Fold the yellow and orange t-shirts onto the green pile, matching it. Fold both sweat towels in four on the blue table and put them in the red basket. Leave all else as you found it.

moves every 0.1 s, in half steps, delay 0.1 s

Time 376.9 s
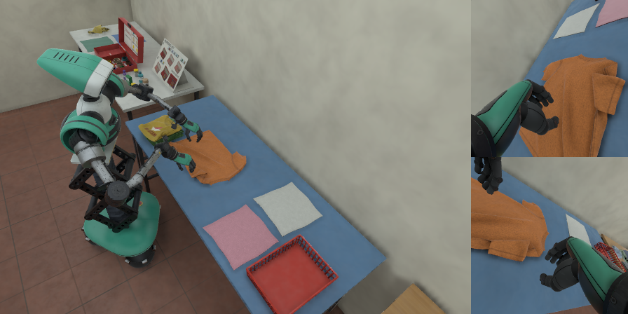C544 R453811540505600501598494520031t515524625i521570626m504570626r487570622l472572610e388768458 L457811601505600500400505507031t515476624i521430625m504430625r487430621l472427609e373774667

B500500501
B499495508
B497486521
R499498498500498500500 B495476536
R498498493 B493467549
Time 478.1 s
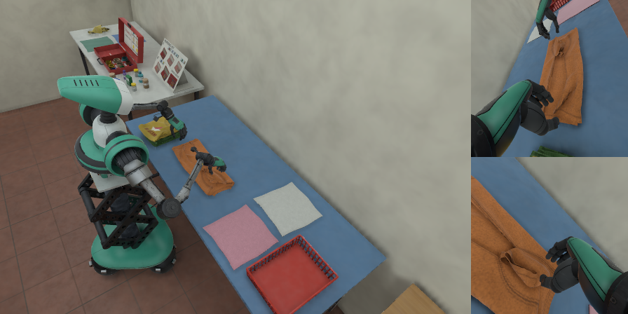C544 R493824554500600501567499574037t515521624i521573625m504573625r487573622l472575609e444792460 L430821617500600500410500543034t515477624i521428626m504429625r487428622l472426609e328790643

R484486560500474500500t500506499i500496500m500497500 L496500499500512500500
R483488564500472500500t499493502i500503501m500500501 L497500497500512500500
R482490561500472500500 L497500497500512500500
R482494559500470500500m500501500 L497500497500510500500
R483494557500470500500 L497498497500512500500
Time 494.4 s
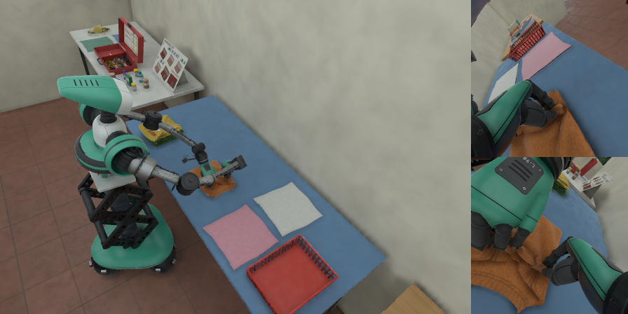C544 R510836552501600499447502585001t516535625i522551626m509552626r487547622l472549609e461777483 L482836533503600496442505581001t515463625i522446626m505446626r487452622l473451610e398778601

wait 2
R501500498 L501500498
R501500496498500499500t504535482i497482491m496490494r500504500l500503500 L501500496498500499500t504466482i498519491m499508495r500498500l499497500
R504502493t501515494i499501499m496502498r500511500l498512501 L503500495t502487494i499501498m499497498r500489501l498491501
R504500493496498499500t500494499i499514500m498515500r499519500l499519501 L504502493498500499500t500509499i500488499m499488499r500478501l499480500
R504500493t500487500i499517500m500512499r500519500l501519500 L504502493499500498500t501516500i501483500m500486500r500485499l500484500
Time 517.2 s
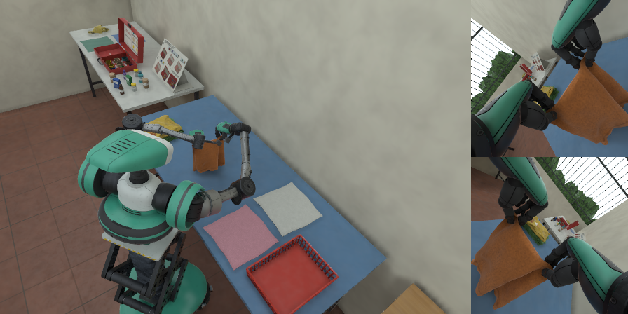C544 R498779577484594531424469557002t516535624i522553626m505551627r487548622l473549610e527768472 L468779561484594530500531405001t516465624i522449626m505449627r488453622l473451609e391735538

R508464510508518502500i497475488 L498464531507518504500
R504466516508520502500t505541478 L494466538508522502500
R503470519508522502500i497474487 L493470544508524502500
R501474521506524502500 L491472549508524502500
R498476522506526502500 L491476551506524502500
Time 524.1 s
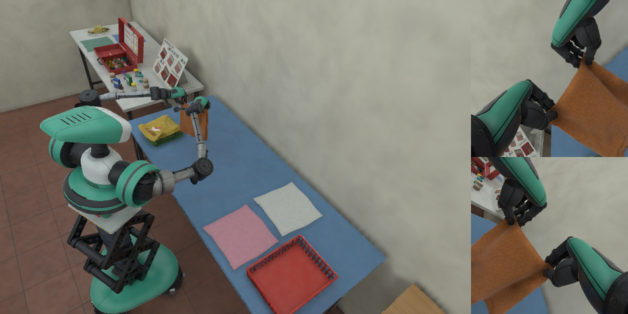C544 R467762618526587543506454589002t512535624i521552626m503551627r487549623l473549610e468764501 L439763635526587543423545455001t518464624i522448626m505449627r488453622l473451609e321736590

B513576469
B514577469
B514576470
B513576470
B513574470
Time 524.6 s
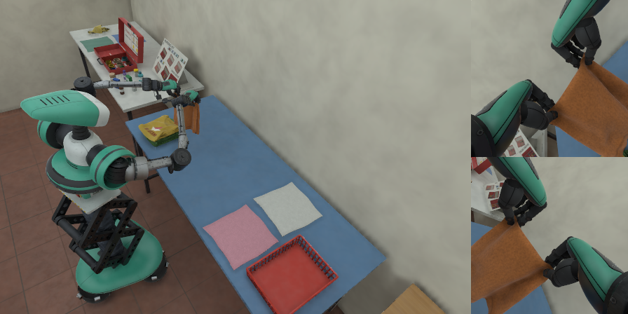C544 R453762633530587540515455588002t512535624i521552626m503552628r487549623l473549610e441764516 L426763653531587539418545464001t518464624i522448626m505449627r488453622l473451609e305736621

B512572470
B512569472
B511566474
B511563475
B510558477
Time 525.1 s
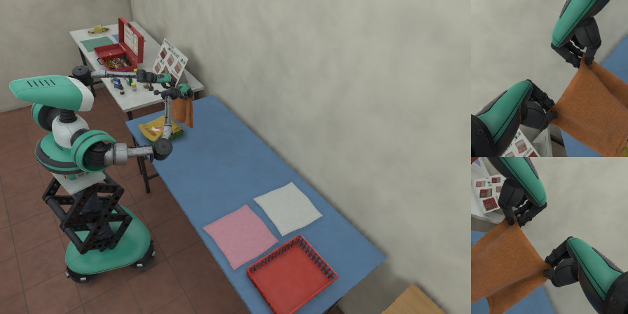C544 R441762649534587536525455586002t512535624i521552626m503552628r487549623l473549610e419764532 L416763672535587536415545473001t518464624i522448626m505449627r488453622l473451609e293736650

B509554478
B508548481
B507543483
B506536485
B505531487
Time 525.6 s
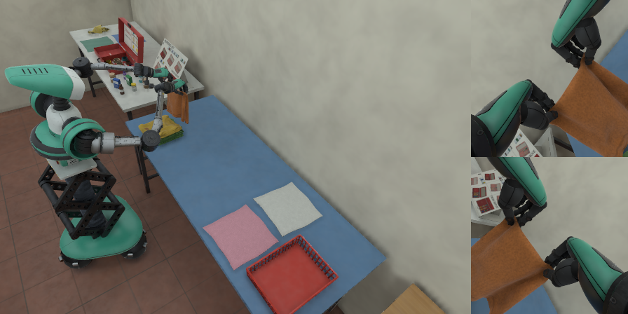C544 R434762660537587534530455584002t512535624i521552626m503552628r487549623l473549610e404764544 L411763684537587533413545479001t518464624i522448626m505449627r488453622l473451609e287736670

B504524490
B502518493
B501511496
R502498494500500500500
hold
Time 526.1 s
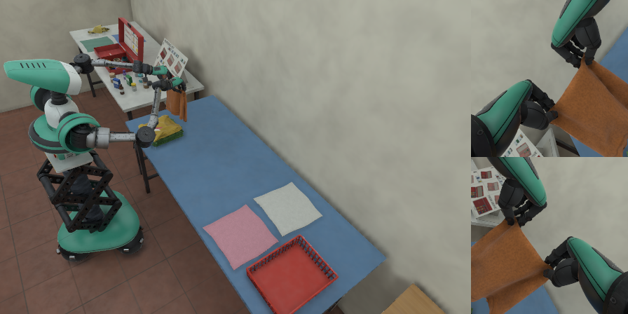C544 R432762663538587533532455583002t512535624i521552626m503552628r487549623l473549610e399764549 L409763688538587532413545481001t518464624i522448626m505449627r488453622l473451609e285736677

hold
hold
hold
hold
hold
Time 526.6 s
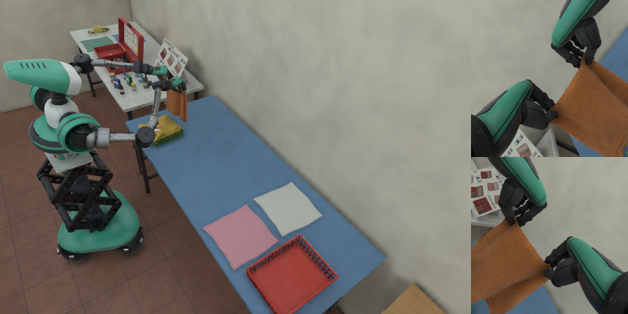C544 R432763663537587533532455583002t512535624i521552626m503552628r487549623l473549610e399764548 L410763688538587533413545481001t518464624i522448626m505449627r488453622l473451609e285736677

hold
hold
hold
hold
hold
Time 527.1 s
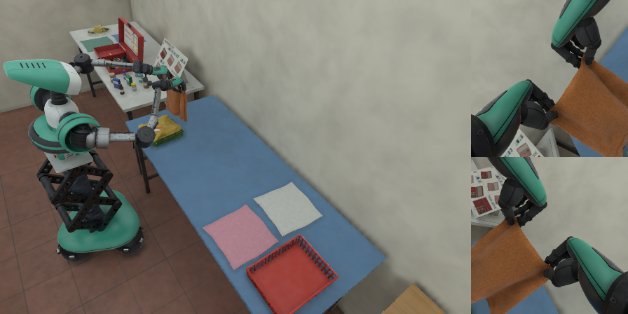C544 R432763663537587533532455583002t512535624i521552626m503552628r487549623l473549610e399764548 L410763688538587533413545481001t518464624i522448626m505449627r488453622l473451609e285736677

hold
hold
hold
hold
hold
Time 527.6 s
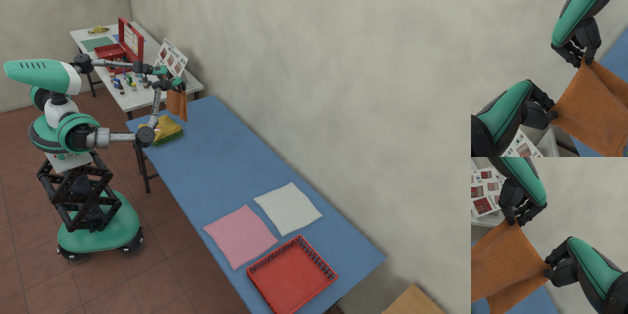C544 R432763663537587533532455583002t512535624i521552626m503552628r487549623l473549610e399764548 L410763688538587533413545481001t518464624i522448626m505449627r488453622l473451609e285736677

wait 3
R500500500 L502500501
R507508506501500498500 L509506506501500498500
R515516512501500496500 L517514513
R519522515503500497500 L520520518503500497500
R517524515503500497500 L520522518503500495500
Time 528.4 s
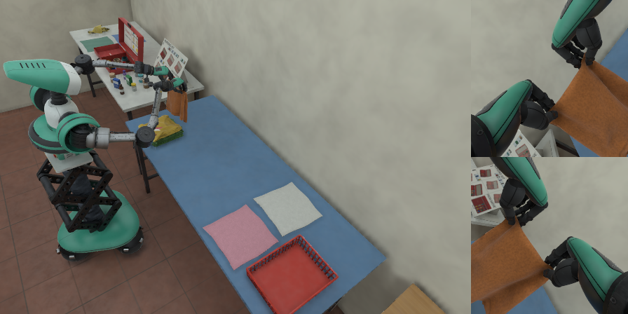C544 R435765665539586533531454583002t512535624i521552626m503552628r487549623l473549610e399765550 L413765690539586533413546481001t518464624i522448626m505449627r488453622l473451609e288738676

R515526512503500495500 L515526514505500495500
R512528509505502495500 L511528511505500495500
R509534506506502493500 L508536508506500493500
R507540504506500493500 L507540506506500493500
R504538501506500493500 L501538502506500493500
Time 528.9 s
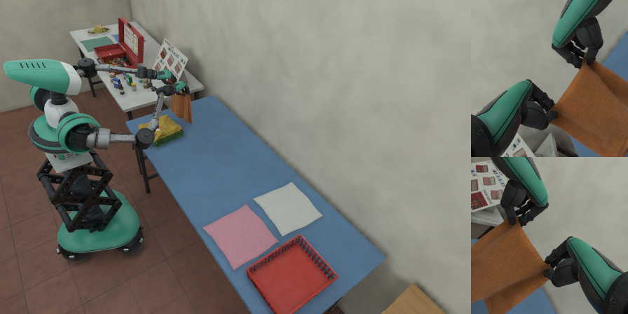C544 R438775668543582537529448581002t512535624i521552626m503552628r487549623l473549610e397770550 L416775693543582537416552483001t518464624i522448626m505449627r488453622l473451609e289744676

R495532495506500493500 L495530495506500493500
R480522482505500495500 L480522482
R466514470503500497500 L466516472503500495500e470512513
R456510464503500497500 L457510466e461510515
R454510461503500497500 L454510463503500497500e459512514
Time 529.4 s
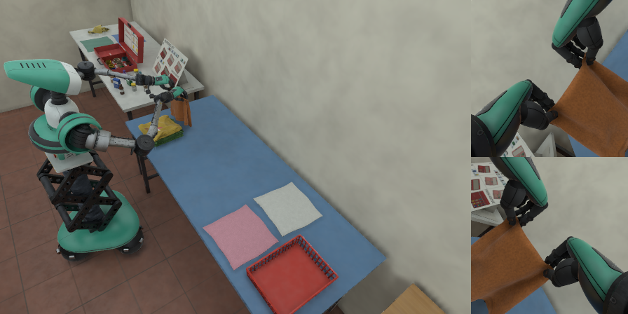C544 R432779663546579540527445579002t511535624i521552626m503552628r487549623l473549610e397777543 L411779688547579540418556485001t518464624i522448626m505449627r488453622l473451609e284749679

R458510464503500497500 L456510464503500497500
R461510467e500514463 L461512467
R463510467501500498500 L463512469502500499500
R465510468502500499500 L465510470
R466512470502500499500 L466512470502500499500
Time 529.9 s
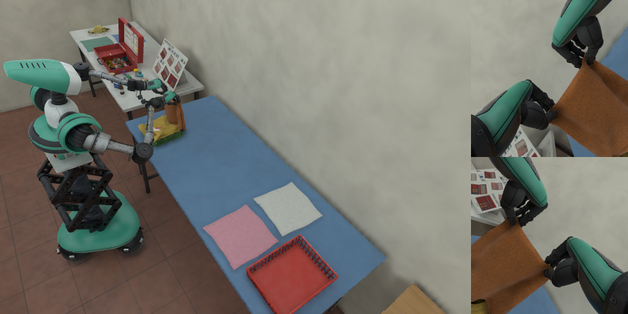C544 R423782654548577542525442578002t511535624i521552626m503552628r487549623l473549610e396781533 L401782680548577541419558486001t518464624i522447626m505449627r488453622l473451609e275752681

R470512473 L470510473
R473514476501500498500 L471514476502500499500
R475516479501500496500 L473516478502500499500
R477518479 L477518479503500497500
R478518480502502499500 L478518482
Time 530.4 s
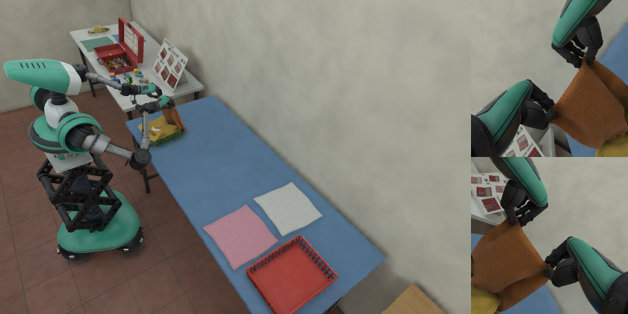C544 R416786648550575543524441577002t511535624i521552626m503552628r487549623l473549610e395785527 L394786674550575543421560488001t518464624i522447626m505449627r488453622l473451609e270756681

R478518482502500499500 L479520484e487506501
R481518485502500499500 L481518485501500498500
R489512489 L489510489
hold
hold
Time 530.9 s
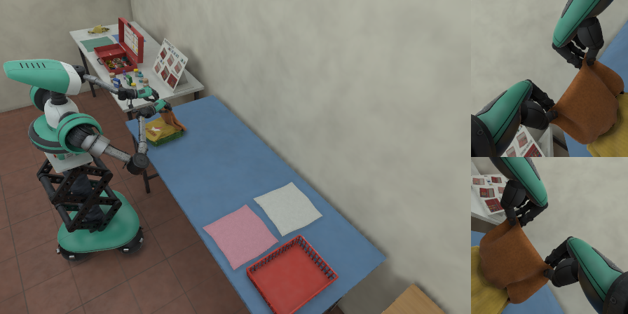C544 R412790645551574544524439576002t511535624i521552626m503552628r487549623l473549610e393788523 L390789671551574543422561488001t518464624i522447626m505449627r488453622l473451609e268758681

hold
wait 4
R493506494 L493508494502502501500
R487512486501500498500 L487516486504502499500
R482518481 L480522482
R480520482502500499500e495506480 L480520482
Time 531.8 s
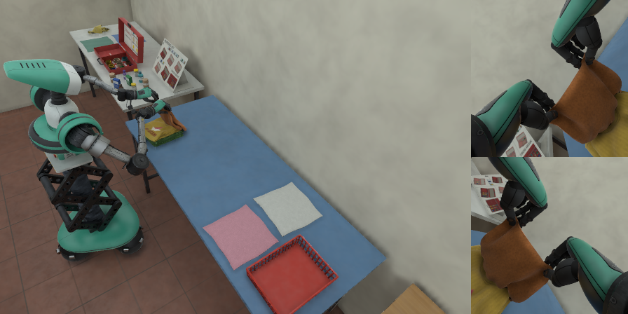C544 R410791644551574544523439576002t511535624i521552626m503552628r487549623l473549610e392789521 L389792669551574544422561489001t518464624i522447626m505449627r488453622l473451609e267759681

R480522482 L480522482
R480524482 L479524484
R478526482 L478524482501500498500
R477528479 L476528481
R477528479 L475530479e490510497
